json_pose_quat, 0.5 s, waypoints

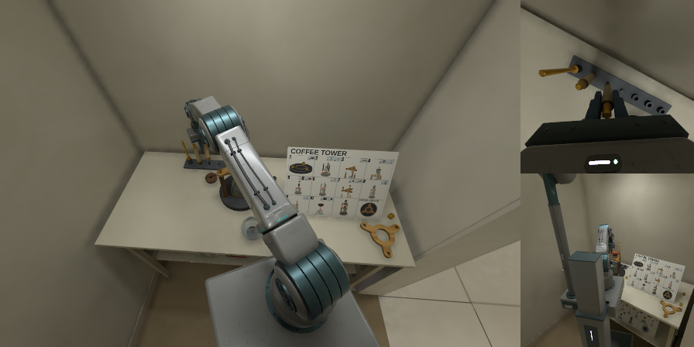R 771 128 140, 15 3 -99, 15 -99 0, 19. Base. Head -19 52. Camera -5 125 861, 58 -21 -79, -33 -94 0
{"arm": {"position": [0.771, 0.128, 0.140], "rotation": [0.008, -0.994, -0.077, -0.074], "gripper": 0.019}, "base": [0.000, 0.000, 0.000], "head": [-0.338, 0.903]}

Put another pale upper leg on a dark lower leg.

{"arm": {"position": [0.654, 0.110, 0.300], "rotation": [0.004, -0.995, -0.063, -0.071], "gripper": 0.000}}
